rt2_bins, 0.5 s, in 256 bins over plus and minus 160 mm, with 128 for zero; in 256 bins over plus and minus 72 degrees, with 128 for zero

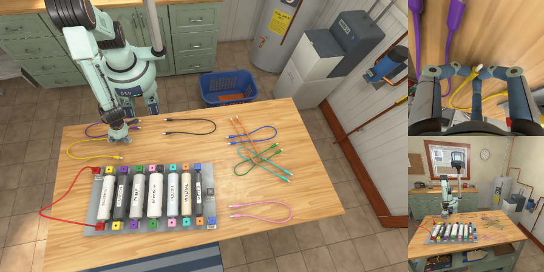R 393 -42 12, -3 -18 -98, 99 -11 0, 10, tips 0 -18 132, 8 6 130, -8 7 130. Base. Camera 884 261 937, -42 12 -90, 18 98 4

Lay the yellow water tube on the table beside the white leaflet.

0 128 128 125 128 128 128 255 128 128 128 128 128 128 129 127 128 128 128 128
